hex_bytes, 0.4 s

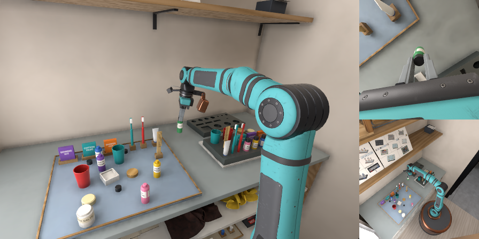R 28 413 914, -14 99 -1, -5 1 100, 22. Camera 557, 2 42 91, 100 -5 0

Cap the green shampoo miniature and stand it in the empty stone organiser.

58CC407B87FD8077DFFFC
